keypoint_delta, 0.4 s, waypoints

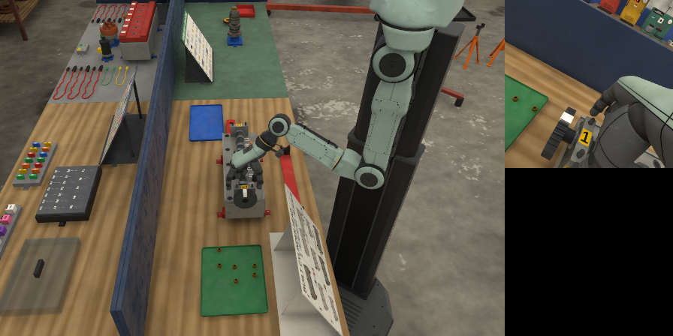R -11 1059 1073, 1 98 -19, -100 -1 -7, 61, tips 20 2 149, 19 111 150, 8 53 89, -14 48 79. Base. Camera 1247, 1 67 74, 100 -2 0

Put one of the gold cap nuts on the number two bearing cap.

R500467500496501500505501500t500500500i500500500m500500500r500500500 B500500500
